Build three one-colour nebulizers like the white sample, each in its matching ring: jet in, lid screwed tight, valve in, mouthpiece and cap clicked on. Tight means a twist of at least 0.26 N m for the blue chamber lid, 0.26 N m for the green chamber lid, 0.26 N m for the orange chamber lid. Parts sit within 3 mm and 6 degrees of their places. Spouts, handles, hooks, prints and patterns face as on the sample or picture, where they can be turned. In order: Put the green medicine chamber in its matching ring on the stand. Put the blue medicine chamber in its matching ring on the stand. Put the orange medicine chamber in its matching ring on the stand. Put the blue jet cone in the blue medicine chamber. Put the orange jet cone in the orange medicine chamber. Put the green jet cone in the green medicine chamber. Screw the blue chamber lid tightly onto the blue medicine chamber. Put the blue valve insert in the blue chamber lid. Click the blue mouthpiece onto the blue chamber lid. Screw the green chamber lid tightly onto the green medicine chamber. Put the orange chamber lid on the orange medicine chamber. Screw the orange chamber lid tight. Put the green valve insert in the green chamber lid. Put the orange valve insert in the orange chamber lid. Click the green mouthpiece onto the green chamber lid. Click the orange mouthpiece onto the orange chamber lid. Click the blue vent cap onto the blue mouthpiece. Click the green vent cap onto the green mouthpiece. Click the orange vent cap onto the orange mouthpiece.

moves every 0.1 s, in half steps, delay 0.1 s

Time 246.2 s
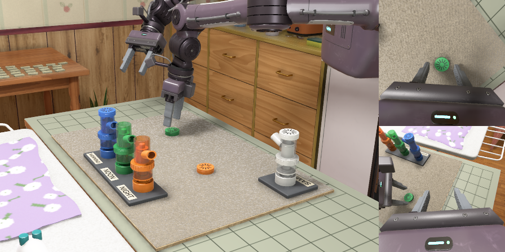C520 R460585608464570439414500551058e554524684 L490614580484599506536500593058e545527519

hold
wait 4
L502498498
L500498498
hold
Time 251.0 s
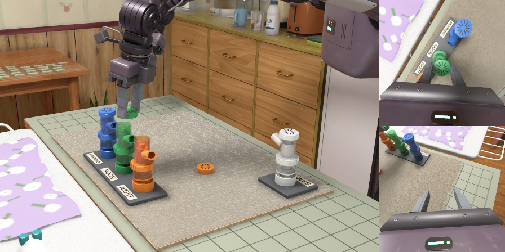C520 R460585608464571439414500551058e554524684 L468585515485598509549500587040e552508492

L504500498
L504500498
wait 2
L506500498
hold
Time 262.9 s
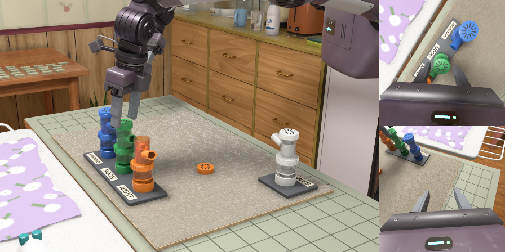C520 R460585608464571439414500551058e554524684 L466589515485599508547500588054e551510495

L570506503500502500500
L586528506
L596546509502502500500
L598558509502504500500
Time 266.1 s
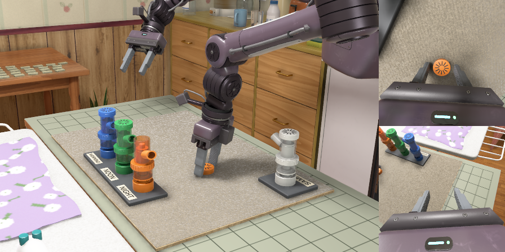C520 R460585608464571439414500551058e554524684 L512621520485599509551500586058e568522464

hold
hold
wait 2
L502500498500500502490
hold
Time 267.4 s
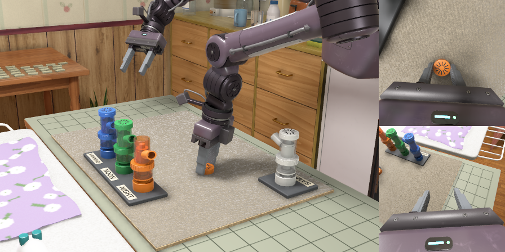C520 R460585608464571439414500551058e554524684 L512621520485598509551500586040e568522463

L498468498
L494456494
L481442483
L466434469
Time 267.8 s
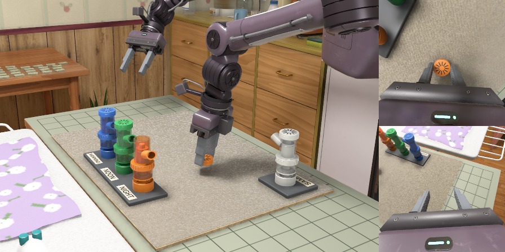C520 R460585608464571439414500551058e554524684 L510613519485598509551500586040e569518463

L453428456500502498500
L443426450
L440426447
L440426447
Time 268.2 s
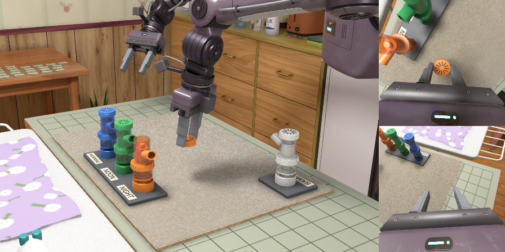C520 R460585608464571439414500551058e554524684 L499598509486599509552499585040e570512463

L438436447500500502500
L438448447500502502500
L449472452
L461490463
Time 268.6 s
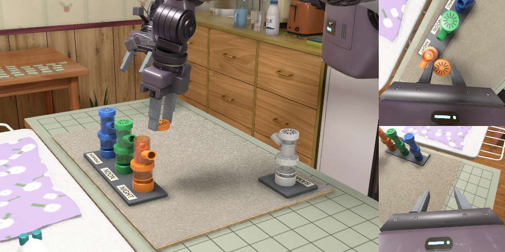C520 R460585608464571439414500551058e554524684 L485585498485598510553499585040e567507468

L478502478
L493506491
hold
hold
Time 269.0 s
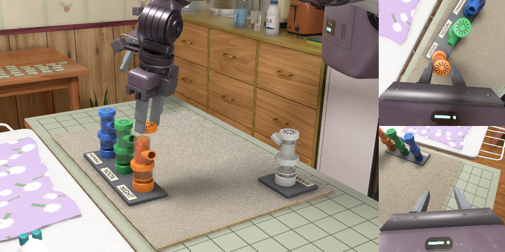C520 R460585608464571439414500551058e554524684 L480586494485598509553500585040e564507472

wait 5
L504500500
hold
hold
hold
L498502498500500504500
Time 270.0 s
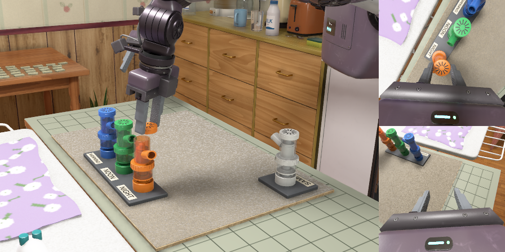C520 R460585608464571439414500551058e554524684 L480586494485598509553500585040e564507472

L492506497499498510500
L492512497497498512500
L492512495497498512500
L496510498499500508500
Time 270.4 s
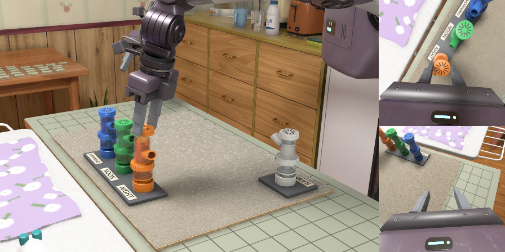C520 R460585608464571439414500551058e554524684 L479587494480598508552504585040e565508470

L500508500500500504500e498500502
L502506500
L502502500
L502502500
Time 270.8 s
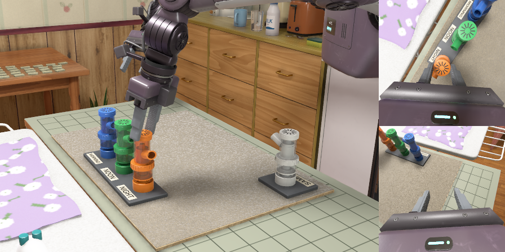C520 R460585608464571439414500551058e554524684 L478590493476597507551506586040e566509469

L500502500
L502502498500500498500
L502502498500500496500
L504504498503500490500
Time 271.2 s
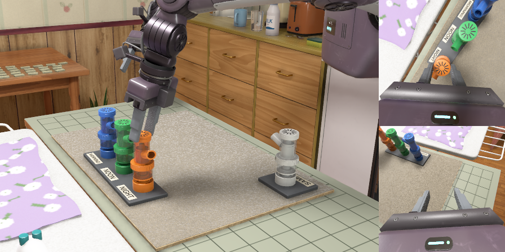C520 R460585608464571439414500551058e554524684 L477590493477597507552506585040e565509469

L504504500503500484500
L504502500503500488500
L504498500500500496500
hold
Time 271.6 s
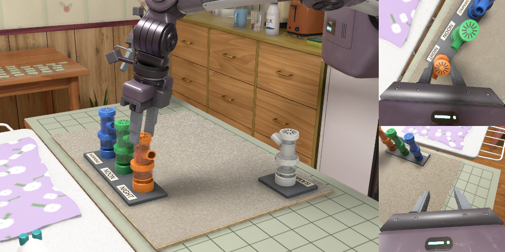C520 R460585608464571439414500551058e554524684 L477591493485598509552500586040e561509474

hold
hold
hold
L502504500
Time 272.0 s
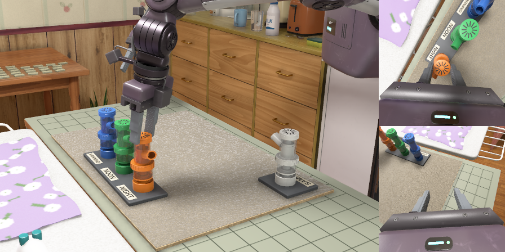C520 R460585608463571439414500551058e554524684 L478591493485598509552500586040e561509474

L504512500
L504518498500500498500
L506528496
L506534496498500496500
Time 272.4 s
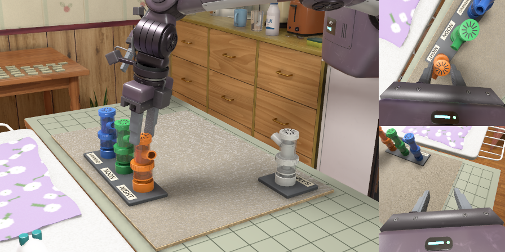C520 R461584608463570439414500551058e554524684 L477592493485598509552500586040e561510475

L500502498500500500500
hold
hold
hold
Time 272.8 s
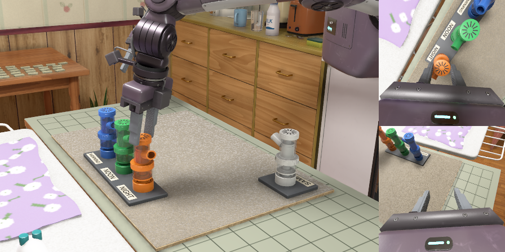C520 R460585608464571439414500551058e554524684 L477592493485599509552500586040e561510475

hold
hold
L502500498
L502498498
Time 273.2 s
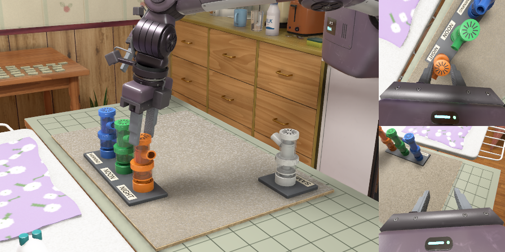C520 R460585608463571439414500551058e554524684 L477592493485598509552500586040e561510475

L502496498
L504494498
hold
L504494500
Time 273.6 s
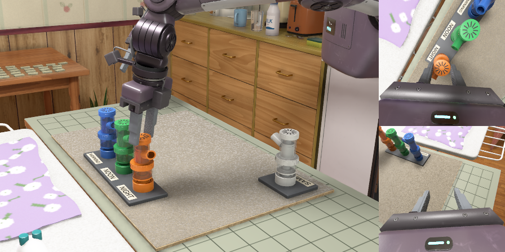C520 R460585608464571439414500551058e554524684 L477591493485598509552500585040e561509474

L502496500500500502500
hold
hold
hold
hold
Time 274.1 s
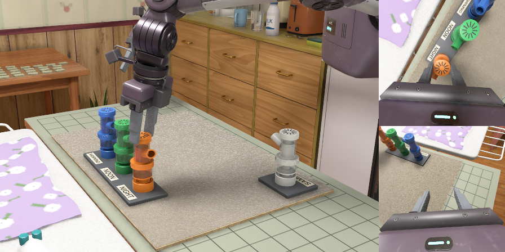C520 R460585608464571439414500551058e554524684 L477591493485598509552500586040e561509474

L504502500
L504504500500500502514
hold
L502500498
hold
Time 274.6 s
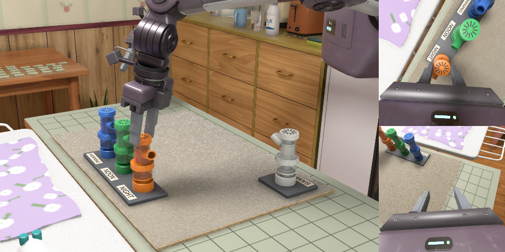C520 R460585608464571439414500551058e554524684 L477592493484598509552501586040e562510474

L504500500
hold
hold
L504494498
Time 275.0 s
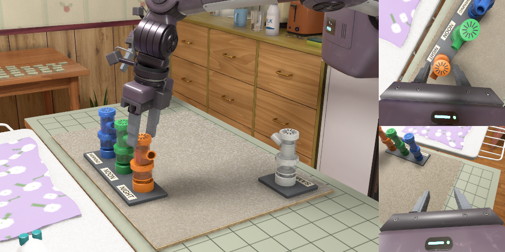C520 R460585608464571439414500551058e554524684 L477592493484598509552501586054e562510474

L502486498
L502468500
L504452500500500500521
L504442500
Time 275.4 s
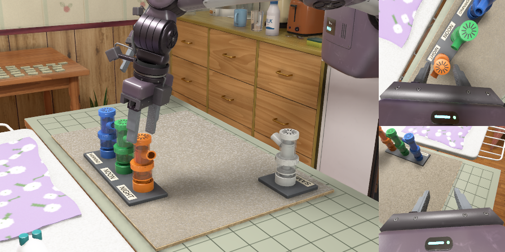C520 R460585608464571439414500551058e554524684 L477588493484598509552501586054e562508474

L504438500
L504446500
L504460498
L504480498
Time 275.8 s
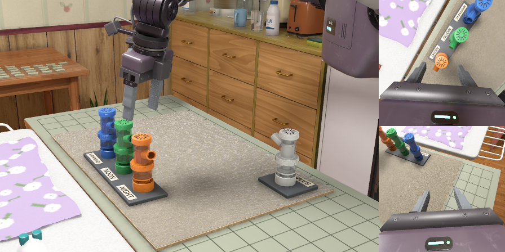C520 R460585608464571439414500551058e554524684 L477576493484598509552501585075e563503476

hold
hold
hold
hold
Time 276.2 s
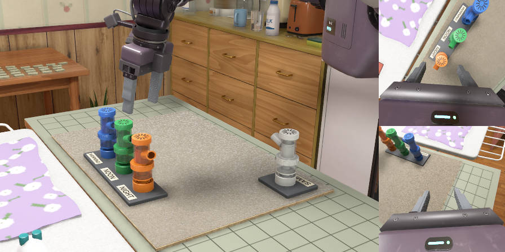C520 R460585608464571439414500551058e554524684 L477574493484598509552501586075e563501476

hold
hold
hold
hold
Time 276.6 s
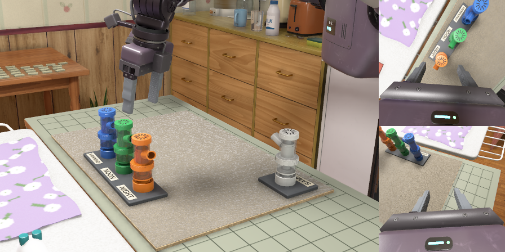C520 R460585608464571439414500551058e554524684 L477574493484598509552501586075e563501476

hold
hold
hold
hold
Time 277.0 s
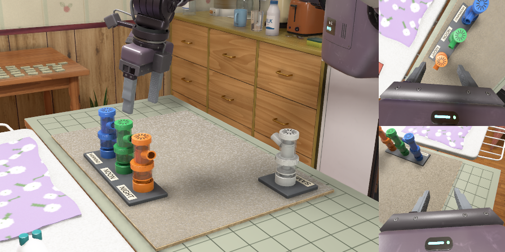C520 R460585608464571439414500551058e554524684 L477574493484598509552501586075e563501476

done
